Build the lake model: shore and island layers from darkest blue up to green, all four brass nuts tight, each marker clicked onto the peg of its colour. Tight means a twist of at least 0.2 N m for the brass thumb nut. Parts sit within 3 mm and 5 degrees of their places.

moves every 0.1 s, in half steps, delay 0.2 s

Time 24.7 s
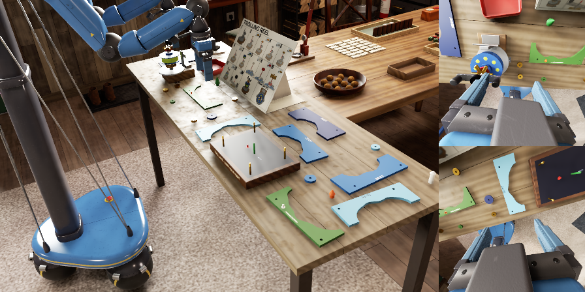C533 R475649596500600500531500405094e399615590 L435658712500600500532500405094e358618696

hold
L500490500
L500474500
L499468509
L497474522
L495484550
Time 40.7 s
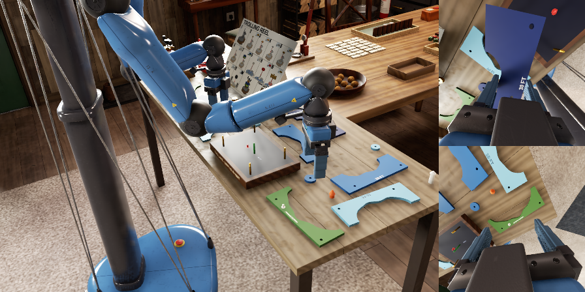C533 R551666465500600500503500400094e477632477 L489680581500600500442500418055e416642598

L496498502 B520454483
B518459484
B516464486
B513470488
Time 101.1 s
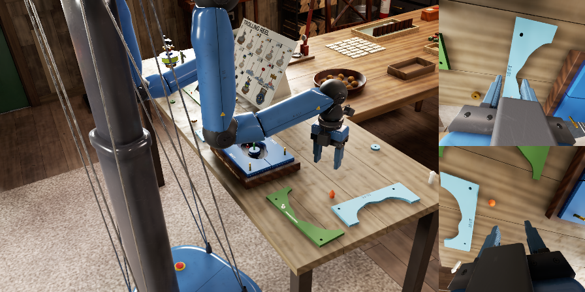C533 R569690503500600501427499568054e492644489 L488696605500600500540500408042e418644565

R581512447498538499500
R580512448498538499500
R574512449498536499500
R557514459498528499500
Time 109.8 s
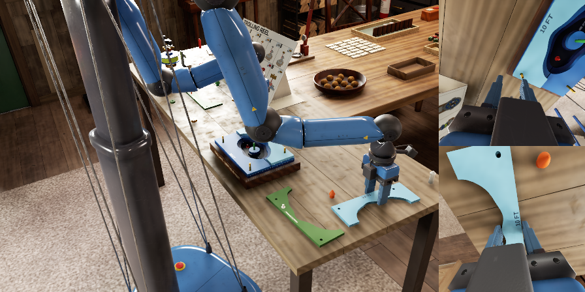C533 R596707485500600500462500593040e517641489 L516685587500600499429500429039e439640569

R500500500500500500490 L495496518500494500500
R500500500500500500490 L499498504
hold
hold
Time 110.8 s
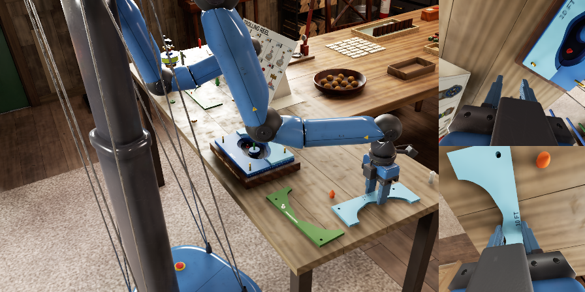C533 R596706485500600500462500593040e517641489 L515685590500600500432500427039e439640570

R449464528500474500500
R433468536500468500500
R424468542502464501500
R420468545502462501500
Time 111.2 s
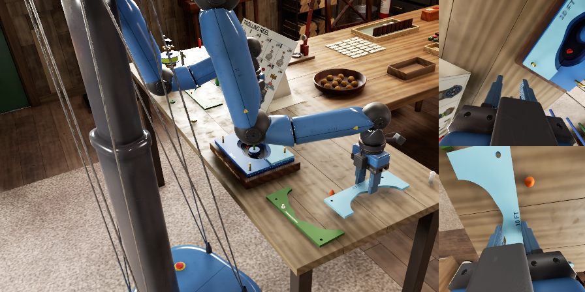C533 R586698491500600500447500585040e506643490 L515685590500600500432500427039e439640570

R420470545502462501500
R420474545500462500500
R420476545500462500500
R420476545501462503500
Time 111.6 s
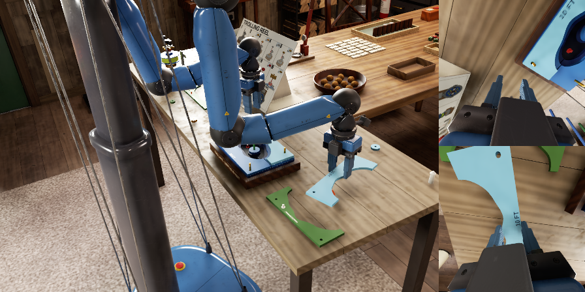C533 R568691500501600500425501566040e489643489 L515685590500600500432500427039e439640570

R419478546501462503500
R419482546502462501500
R419484546502462501500
R419484546502464501500
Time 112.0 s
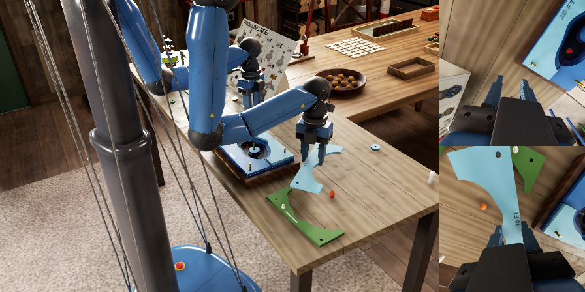C533 R550686510500600500409500541040e476642483 L515685590500600499432500427039e439640570

R419486546502464501500
R419490546502462501500
R418492548502462501500
R418494548502462501500
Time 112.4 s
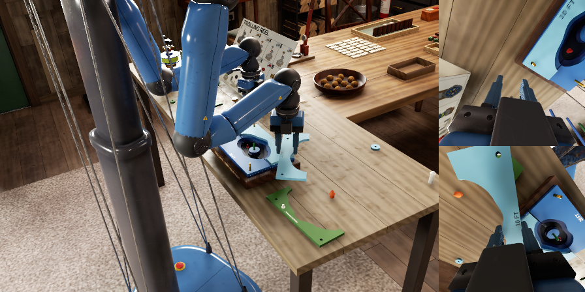C533 R530683521500600500401500510040e471639471 L515685590500600500432500427039e439640570

R418496548502462501500
R417498549501462503500
R417500549501462503500
R420502549502464501500
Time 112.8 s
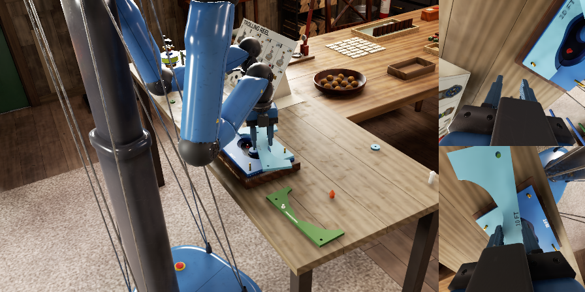C533 R514682530500600500401500484040e479637460 L515685590500600500432500427039e439640570

R422504546502466501500
R438508537501472503500
R456512525501482503500
R477512516502492501500
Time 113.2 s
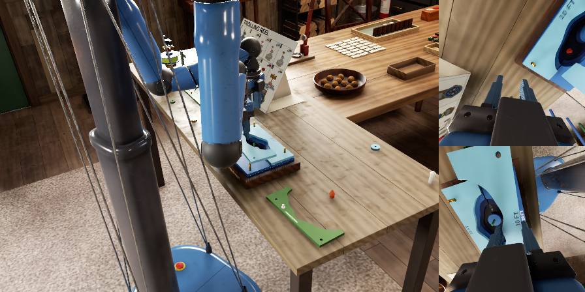C533 R498683539500600500408500460040e492639461 L515685590500600500432500427039e439640570

R492510504500498500500
hold
R500502500
hold
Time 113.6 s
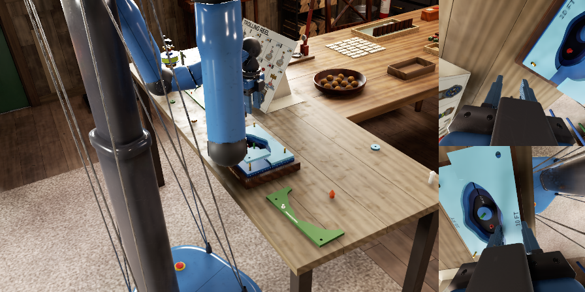C533 R495685541500600500410500456040e493639462 L515685590500600500432500427039e439640570

hold
hold
R500506500
R500512500
R500514500
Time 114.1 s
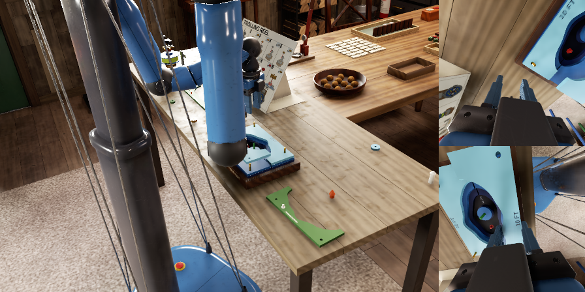C533 R495686541500600500410500457040e493639462 L515685590500600499432500427039e439640570

R500512500
R500514500
R500516500
R500518500
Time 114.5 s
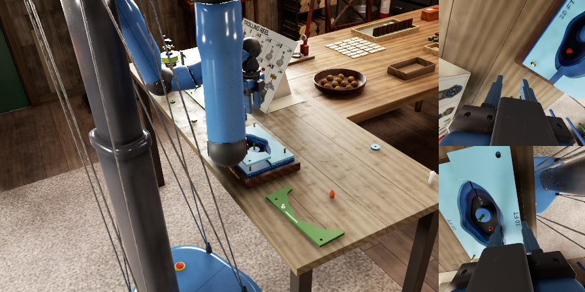C533 R495689541500600500410500457040e493639462 L515685590500600500432500427039e439640570

R500520500
R500520500
R500516500
R500510500
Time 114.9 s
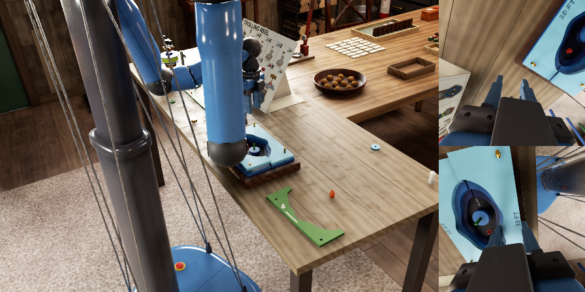C533 R495694541500600500410500457040e493639462 L515685590500600500432500427039e439640570

R500502500
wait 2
R500500500500500500514
R500500500500500500509
hold
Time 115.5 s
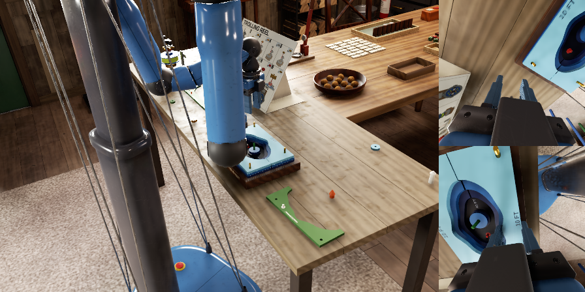C533 R495695541500600500410500457040e493639461 L515685590500600499432500427039e439640570

hold
R500490500
R500474500
R504460501
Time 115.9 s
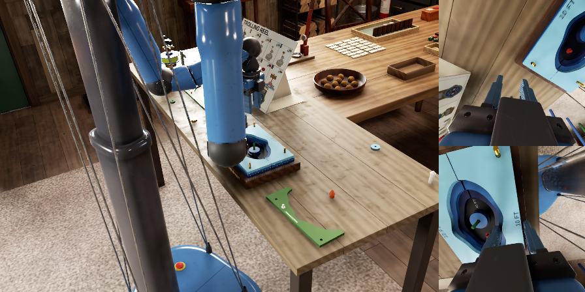C533 R495693541500600500410500457049e493639461 L515685590500600499432500427039e439640570

R510448500
R530450502500500500495
R565466504
R591484505
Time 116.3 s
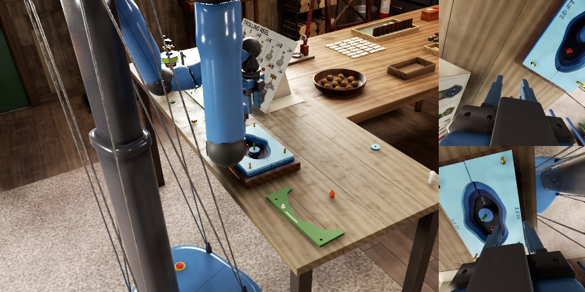C533 R499684541500600500410500456044e491639463 L515685590500600500432500427039e439640570

R600496506
R605502507
R606504505
R606506505
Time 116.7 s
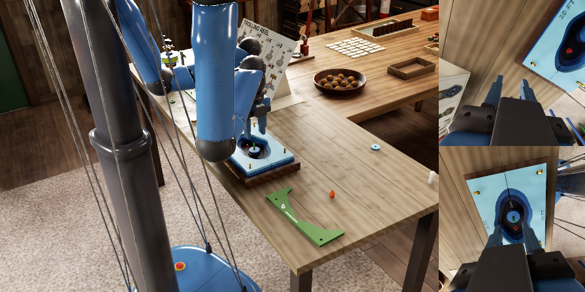C533 R520682543499600501410499457044e485642473 L515685590500600500432500427039e439640570

R606508505
R606510505
R608512506
R608512506
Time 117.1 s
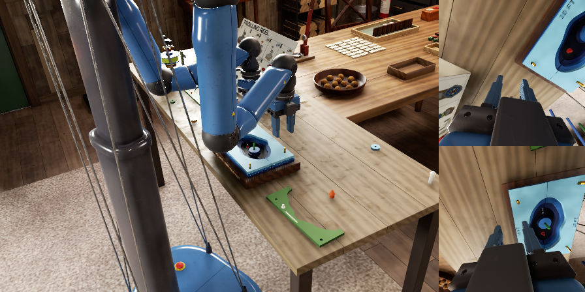C533 R546684544499600500410499457044e491643487 L515685590500600500432500427039e439640570

R606512505
R605512507
R605514507
R605514507
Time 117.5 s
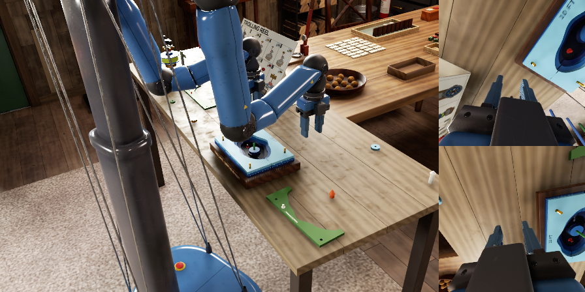C533 R569687546499600500410499457044e504643498 L515685590500600500432500427039e439640570

R606514505
R606512505
R605512507
R604514509
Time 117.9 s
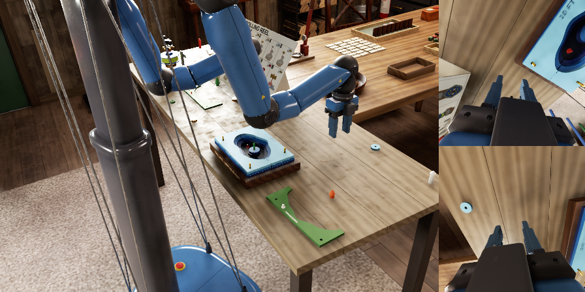C533 R589690547499600500410499457044e521638506 L515685590500600500432500427039e439640570

R602516507
R589518506
R564518506
R537516503
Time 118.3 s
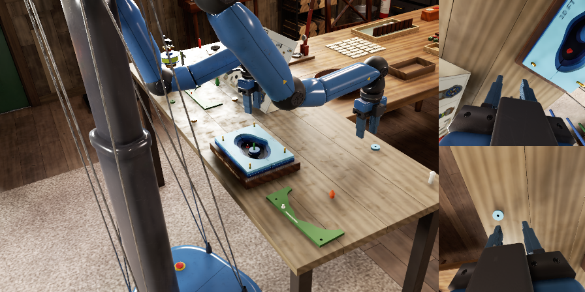C533 R611693548499600500410499457044e540628513 L515685590500600500432500427039e439640570

R515512503
R502506501
hold
R500500500
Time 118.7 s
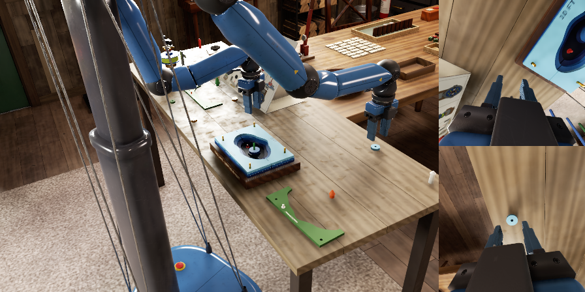C533 R616696549500600500410500456044e545624514 L515685590500600500432500427039e439640570

hold
hold
hold
hold
R499514502
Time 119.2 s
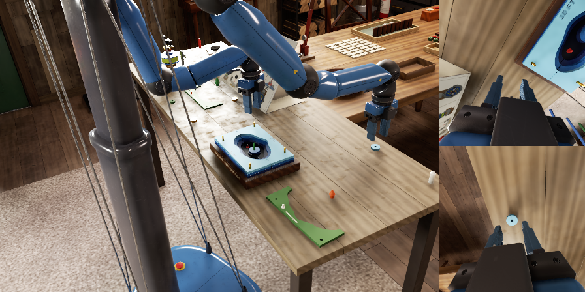C533 R616696549500600500410500456044e545624514 L515685590500600499432500427039e439640570

R500530500
R500540500
R500540500
R498532499
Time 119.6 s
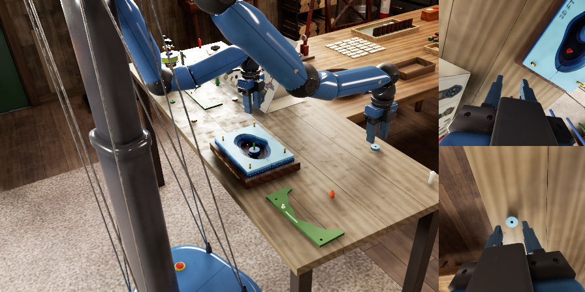C533 R616702549500600500410500456044e547622515 L515685590500600500432500427039e439640570

R500518500
R500508500
hold
hold
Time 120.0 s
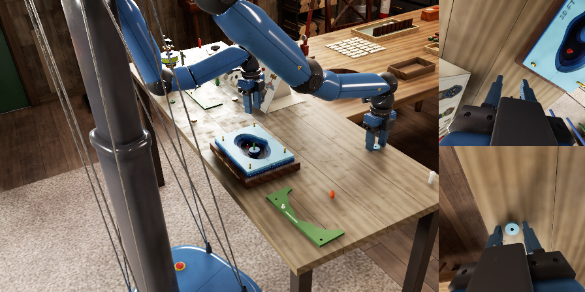C533 R616707549500600500410500456044e549620516 L515685590500600500432500427039e439640570

R500498500500500500460
R500498500500500500460
R500500500500500500460
hold
R500498500500500500463
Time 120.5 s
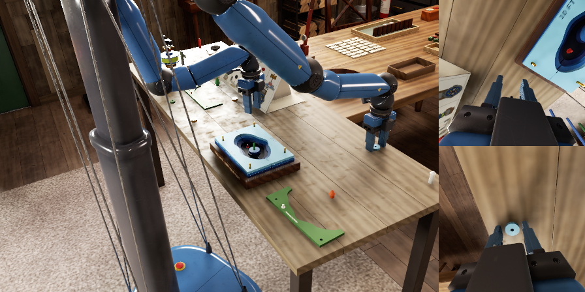C533 R616707549500600500410500456043e549620516 L515685590500600499432500427039e439640570

R500498500
hold
hold
hold
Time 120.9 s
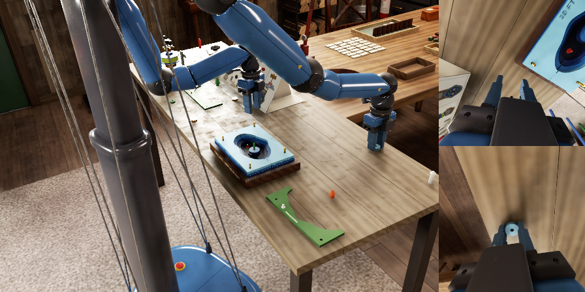C533 R616707549500600500410500456027e549620516 L515685590500600499432500427039e439640570

hold
R496484499
R488472499
R465470498
R436470494
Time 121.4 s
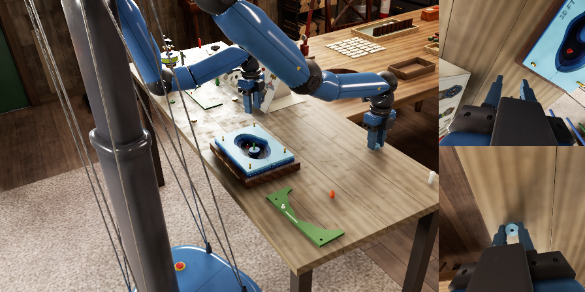C533 R615704549500600500410500457027e546623515 L515685590500600499432500427039e439640570

R412474493
R402476490
R398478490
R399480491
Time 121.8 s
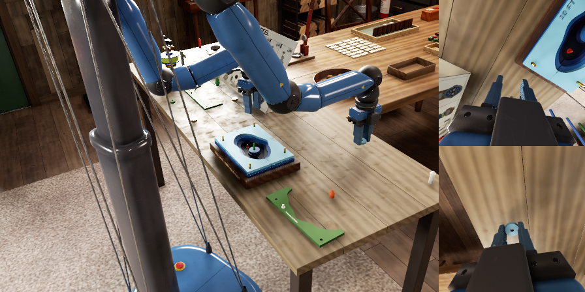C533 R598698547501600500410501456027e527635508 L515685590500600499432500427039e439640570

R399480491
R399480491
R399480491
R399480491
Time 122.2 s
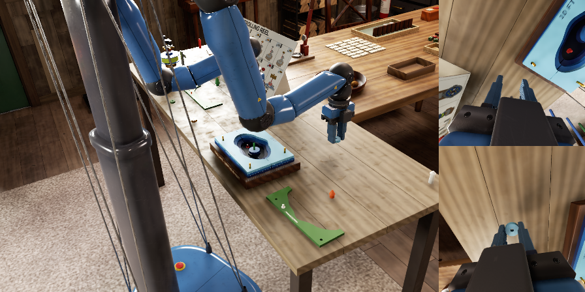C533 R573693545501600500410501456027e509642500 L515685590500600499432500427039e439640570

R398480493
R398480493
R399480491
R401478492
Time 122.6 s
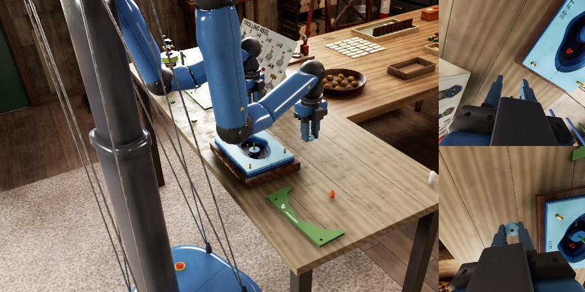C533 R551688543501600500410501456027e494644490 L515685590500600499432500427039e439640570

R399478491
R399480491
R401482492
R405486493
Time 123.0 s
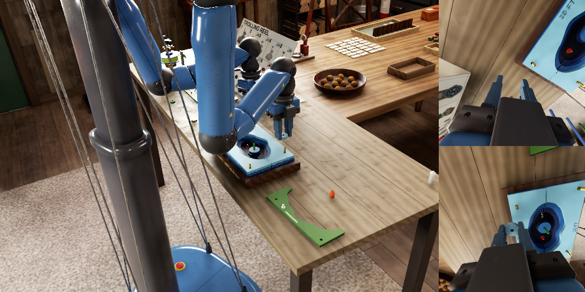C533 R531684541501600500410501456027e485642478 L515685590500600499432500427039e439640570

R424494494
R450504495
R475508497
R492506502
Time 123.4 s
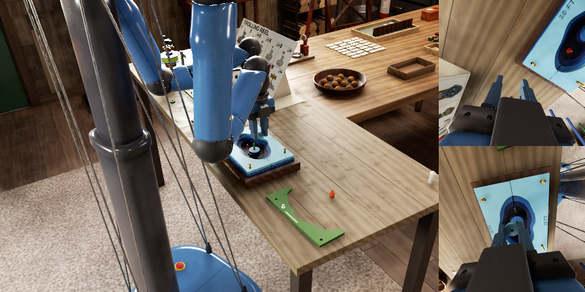C533 R514682539500600500410500456027e484640467 L515685590500600500432500427039e439640570

R499504502
hold
hold
hold
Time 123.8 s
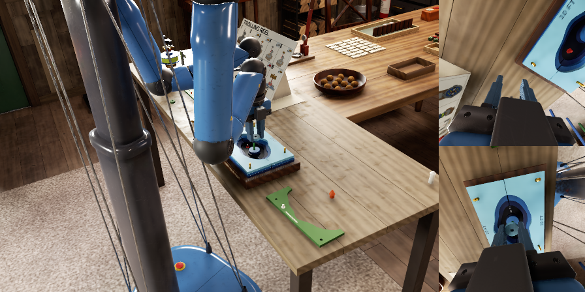C533 R514683539500600500410500457027e484640467 L515685590500600499432500427039e439640570

hold
R495510507
R493518514
R494518513
R497516508
R498516503
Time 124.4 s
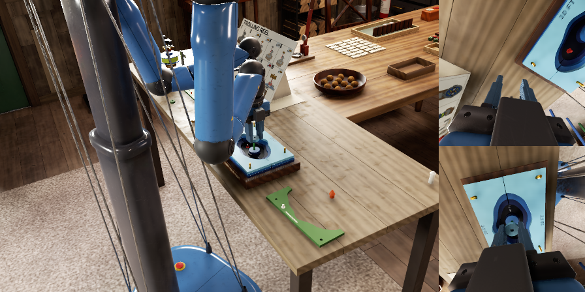C533 R513686541500600500410500456027e485640467 L515685590500600500432500427039e439640570

R497514501
R500514500
R500516500
R500520500
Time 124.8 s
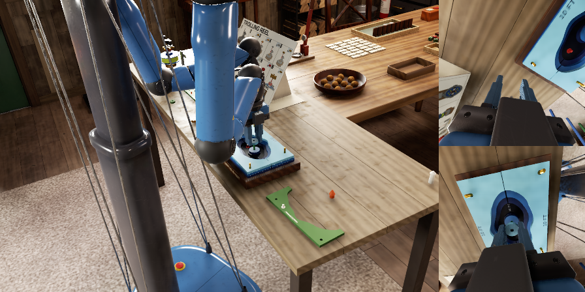C533 R513690542500600500410500456027e486640467 L515685590500600500432500427039e439640570

R500522500
R500520500
R500514500
R498508499
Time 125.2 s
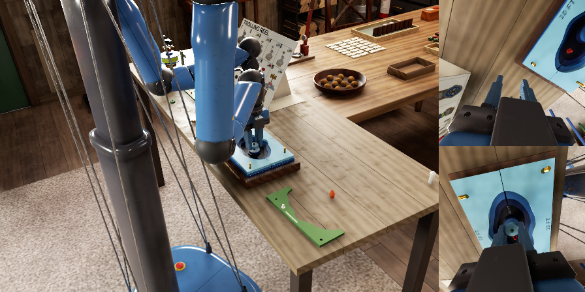C533 R513694542500600500410500456027e485640467 L515685590500600499432500427039e439640570

hold
R500500500
hold
R500500500500500500514
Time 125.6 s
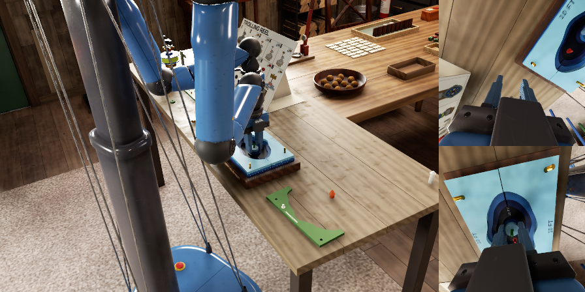C533 R513695542500600500410500456027e485640467 L515685590500600500432500427039e439640570

R500500500500500500509
hold
hold
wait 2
R500496500
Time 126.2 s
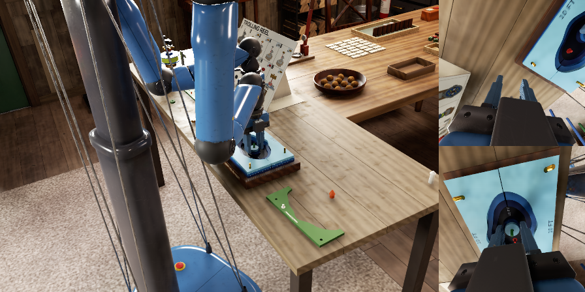C533 R513695542500600500410500456036e485640467 L515685590500600499432500427039e439640570

R500484500
R500466500
R500446500
R500434500
R500444500
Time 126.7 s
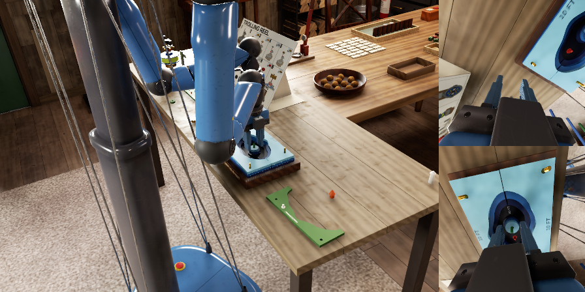C533 R513690542500600500410500456036e486640467 L515685590500600499432500427039e439640570

R500462500
R500480500
hold
hold
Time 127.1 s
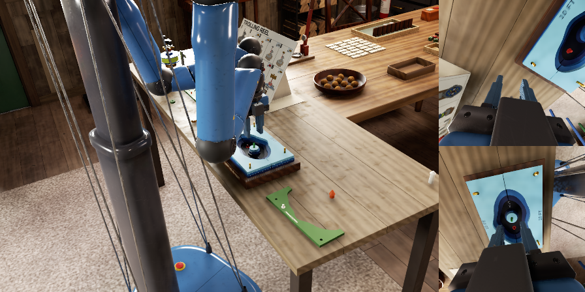C533 R513679542500600500410500456036e486641469 L515685590500600499432500427039e439640570

hold
B499502498
B495506493
B489513485
B483520477
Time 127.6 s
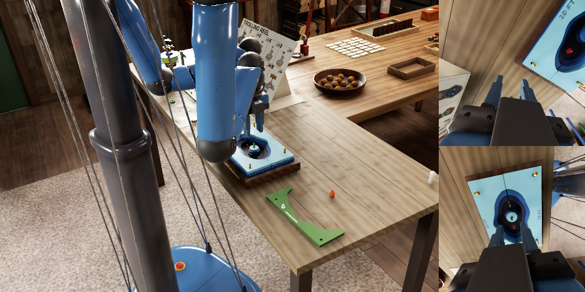C533 R512679541500600500410500457036e484641469 L515685590500600500431500427039e438640571

B479527470
B476531465
B473535460
B471538457
